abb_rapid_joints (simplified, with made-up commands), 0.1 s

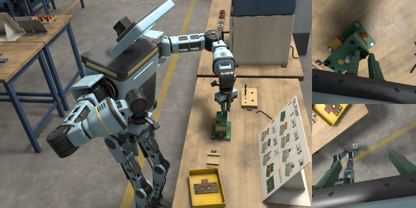R joints 119 74 -83 121 -73 108 -130, 340 -360 321, 0 0 -100, 0 -100 0, 110. L joints 101 42 -101 102 88 -80 -153, 459 209 113, -1 1 -100, 54 84 1, 20. Torso joints 502. Base. Camera 956 -1090 1196, -48 65 -59, 85 52 -11
T_ROB_R: MoveAbsJ [119.0,73.7,-82.8,120.6,-72.5,108.1,-130.0], v10, fine, tool0;
T_ROB_R: g_MoveTo 110.0;
T_ROB_L: MoveAbsJ [101.0,42.1,-100.5,101.9,87.6,-80.4,-152.6], v10, fine, tool0;
T_ROB_L: g_MoveTo 20.3;
Set_torso [502.4];
Set_base [0.0,0.0,0.0];

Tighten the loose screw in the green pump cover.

T_ROB_R: MoveAbsJ [119.0,73.8,-82.8,120.6,-72.5,108.1,-130.0], v10, fine, tool0;
T_ROB_L: MoveAbsJ [100.2,42.2,-99.5,102.0,86.9,-81.1,-132.4], v40, fine, tool0;
T_ROB_L: g_MoveTo 22.8;
